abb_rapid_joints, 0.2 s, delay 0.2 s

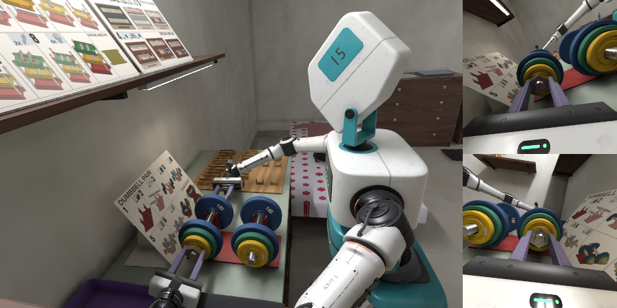R joints 69 41 -90 61 0 71 -109, 546 -90 100, -1 100 1, 100 1 -3, 44. L joints 64 50 -76 59 -13 78 -120, 544 189 101, 5 -100 -9, -96 -2 -28, 45. Torso joints 268. Base. Camera 220 764 695, 26 -88 -40, -97 -24 -10
T_ROB_R: MoveAbsJ [68.6,41.4,-89.7,61.4,-0.2,70.7,-109.3], vmax, fine, tool0;
T_ROB_R: g_MoveTo 44.3;
T_ROB_L: MoveAbsJ [63.5,50.3,-76.1,59.2,-13.2,78.2,-120.1], vmax, fine, tool0;
T_ROB_L: g_MoveTo 44.8;
Set_torso [267.7];
Set_base [0.0,0.0,0.0];

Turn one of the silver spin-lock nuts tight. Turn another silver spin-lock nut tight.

T_ROB_R: MoveAbsJ [72.3,41.4,-96.6,61.5,5.0,71.0,-81.7], vmax, fine, tool0;
T_ROB_R: g_MoveTo 57.3;
T_ROB_L: MoveAbsJ [60.6,49.3,-69.6,58.4,-18.0,79.8,-148.1], vmax, fine, tool0;
T_ROB_L: g_MoveTo 56.8;
